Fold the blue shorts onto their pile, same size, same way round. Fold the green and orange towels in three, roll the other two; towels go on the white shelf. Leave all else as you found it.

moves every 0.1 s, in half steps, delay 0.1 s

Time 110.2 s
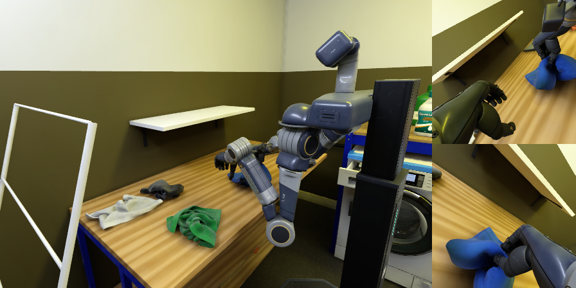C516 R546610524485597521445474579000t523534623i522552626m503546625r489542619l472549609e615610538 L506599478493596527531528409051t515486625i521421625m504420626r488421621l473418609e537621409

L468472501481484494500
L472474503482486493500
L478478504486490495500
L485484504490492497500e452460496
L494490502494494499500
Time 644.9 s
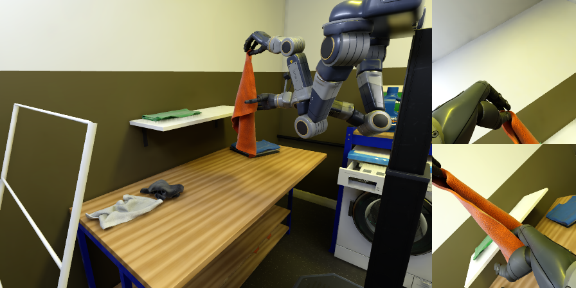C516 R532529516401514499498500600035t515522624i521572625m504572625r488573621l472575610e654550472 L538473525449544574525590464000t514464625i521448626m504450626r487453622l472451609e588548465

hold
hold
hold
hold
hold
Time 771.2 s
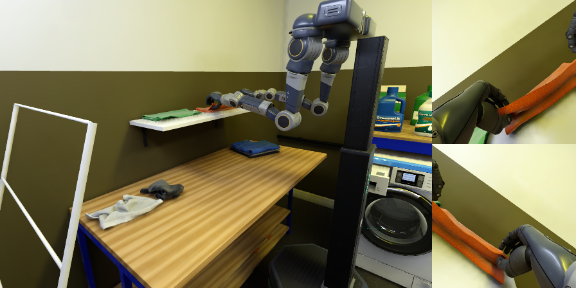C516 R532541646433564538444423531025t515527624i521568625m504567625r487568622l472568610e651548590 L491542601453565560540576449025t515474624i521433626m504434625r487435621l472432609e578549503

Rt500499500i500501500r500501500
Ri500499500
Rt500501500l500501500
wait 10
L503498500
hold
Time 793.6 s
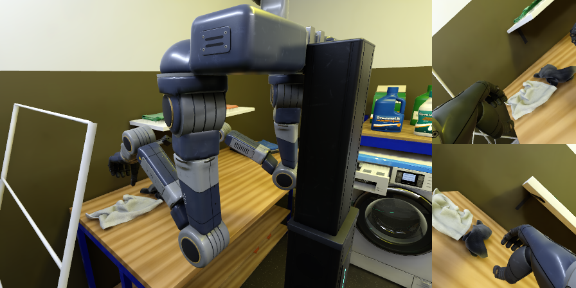C516 R464600496479596517425473561048t515515624i521578625m504578625r487578622l473581609e561590446 L421582428482596521563528427042t515482624i521424626m504425625r487424622l472423609e488591358

R467560522496524498500
R465558521496524498500
R467552519496524498500
R470548517496522495500e468484554
R476536515498518497500e469484545
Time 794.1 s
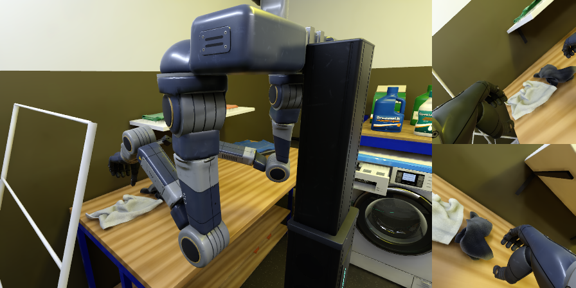C516 R455616502487598517439478577048t515515624i521578625m504578625r487578622l473581609e554587460 L421582428482596521563528427042t515482624i521424626m504425625r487424622l472423609e488591358

R483526510497512500500
R492514503498506501500
R499502498500502500500
R502498499
hold
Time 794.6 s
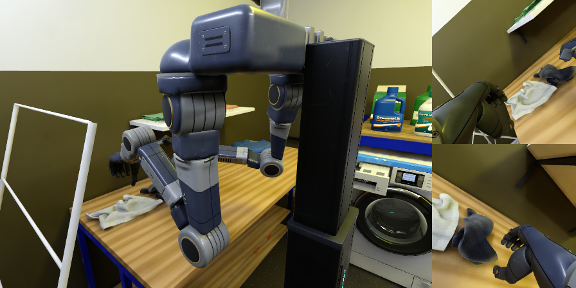C516 R452619503488598517444479580048t515515624i521578625m504578625r487578622l473581609e551585464 L421582428482596521563528427042t515482624i521424626m504425625r487424622l472423609e488591358

hold
hold
R502500499
R502502499
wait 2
R502498499
hold
R500502500
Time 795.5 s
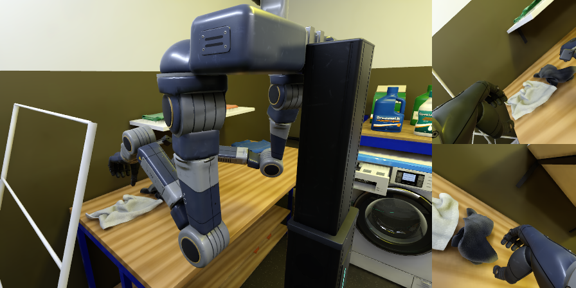C516 R452620504488598517444479580048t515515624i521578625m504578625r487578622l473581609e551585464 L421582428482596521563528427042t515482624i521424626m504425625r487424622l472423609e488591358

R500510500499502498500
R498520501496502498500
R496528501496502498500
R496534501496504498500
R496534501495504496500
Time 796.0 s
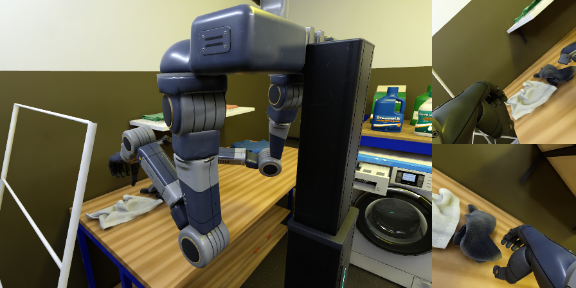C516 R451626504490599514445483582048t515515624i521578625m504578625r487578622l473581609e549585465 L421582428482596521563528427042t515482624i521424626m504425625r487424622l472423609e488591358

R497530502
R497524500496502498500
R499514498
R502504499
hold
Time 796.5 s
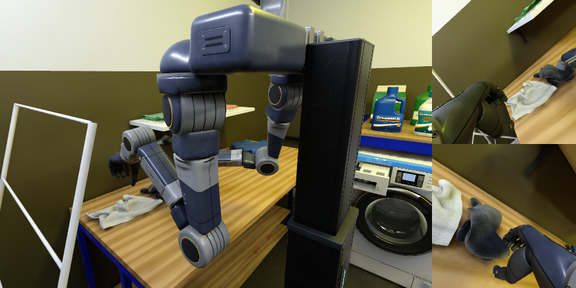C516 R450632504493599511447486583048t515515624i521578625m504578625r487578622l473581609e547584466 L421582428482596521563528427042t515482624i521424626m504425625r487424622l472423609e488591358

hold
hold
Rt500506500i500495500m500496500r500495500l500495500
hold
Rt500505500i500495500m500496500r500494500l500495500
Rt500504500i500496500m500496500r500494500l500495500
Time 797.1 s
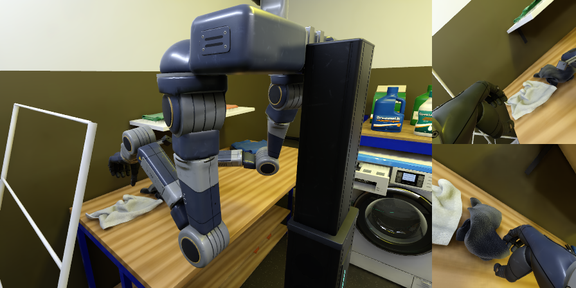C516 R450632504493599511446486583038t515521624i521573625m504574625r487573622l473576609e547584466 L421582428482596521563528427042t515482624i521424626m504425625r487424622l472423609e488591358

Rt500504500i500496500m500496500r500494500l500495500
Rt500504500i500496500m500496500r500494500l500495500
Rt500504500i500496500m500496500r500494500l500495500
Rt500504500i500496500m500496500r500494500l500495500
Rt500505500i500496500m500496500r500494500l500495500
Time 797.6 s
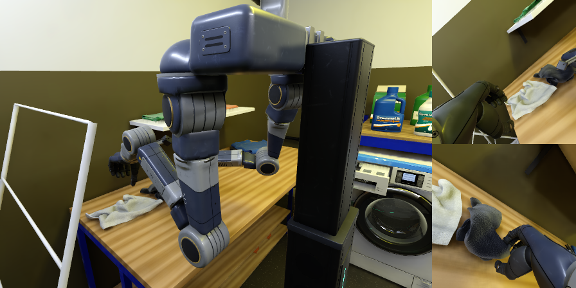C516 R450632504493599511446486583025t515526624i521566625m504567625r487563622l472567609e547584466 L421582428482596521563528427042t515482624i521424626m504425625r487424622l472423609e488591358

Rt500505500i500496500m500496500r500494500l500495500
Rt500505500i500496500m500496500r500494500l500495500
Rt500505500i500495500m500496500r500494500l500495500
Rt500505500i500495500m500496500r500494499l500495500
Rt500505500i500495500m500496500r500494499l500495500
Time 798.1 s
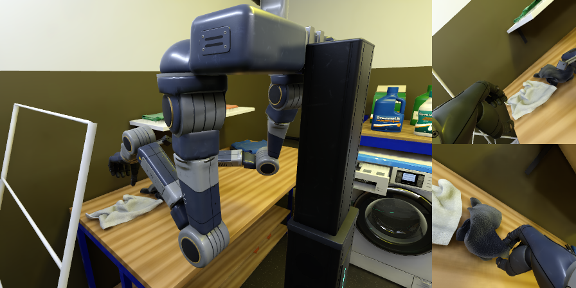C516 R450632504493599511446486583011t515534625i521559625m504561625r487554622l472559609e547584466 L421582428482596521563528427042t515482624i521424626m504425625r487424622l472423609e488591358

Rt500505500i500495500m500496500r500494500l500495500
Rt500505500i500495500m500496500r500495500l500495500
Rt500505500i500495500m500496500l501495500
Rt499506499i499494499m500495500l501494500
Rt499508499i499493499m500495500
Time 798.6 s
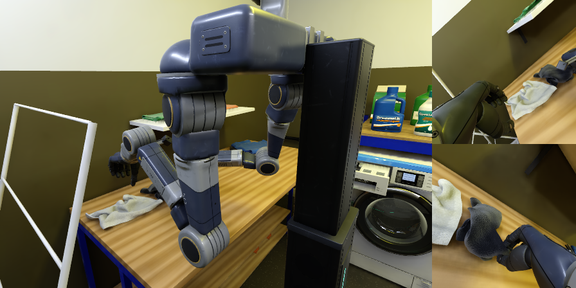C516 R450632504493599511446486583002t516538625i521554626m504555625r487547621l472551609e547584466 L421582428482596521563528427042t515482624i521424626m504425625r487424622l472423609e488591358

Rt499505499m500495500
Rt500504499i500497499m500494500
Rm500493499
Rt500513496i499492497m500497498
Rt501524491i499486495m500496496
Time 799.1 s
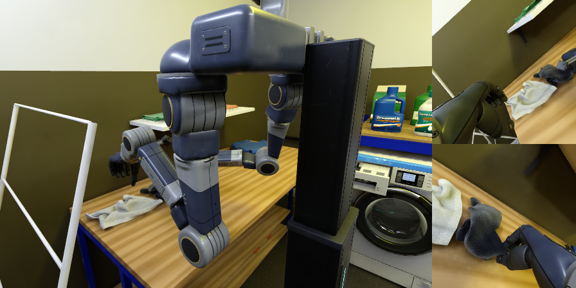C516 R450632504493599511446486583000t515537626i521553626m504551627r487547621l473549609e547584466 L421582428482596521563528427042t515482624i521424626m504425625r487424622l472423609e488591358

Rt503533486i498481493m500493495
Rt503534484i498480492m501491495
hold
hold
hold
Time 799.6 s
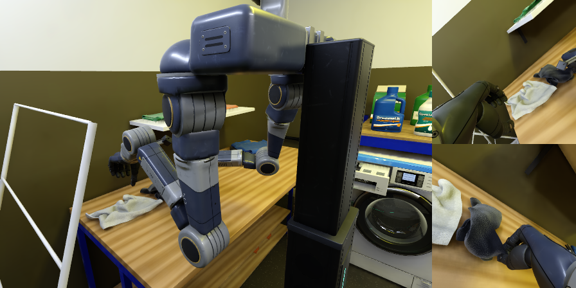C516 R450632504493599511446486583000t515540625i519553626m505551625r487547621l473549609e547584466 L421582428482596521563528427042t515482624i521424626m504425625r487424622l472423609e488591358

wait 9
R503490498503498500500
R508480497504498502500
R512472496505498504500
R515466494506496505500
R518462491506494505500
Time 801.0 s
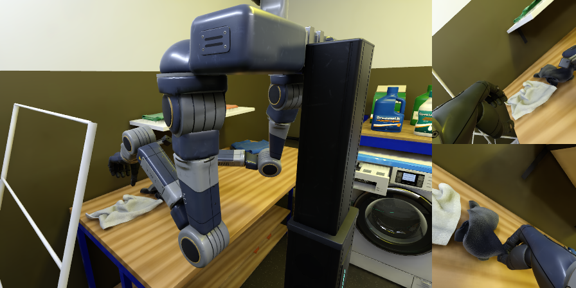C516 R452626504490598515445482582000t515540625i519553626m505551625r487547621l473549609e551586462 L421582428482596521563528427042t515482624i521424626m504425625r487424622l472423609e488591358

R522462489506494505500e526508481
R524462489508494504500e525508477
R526464488505494504500
R528468487505494504500
R528472487505494504500
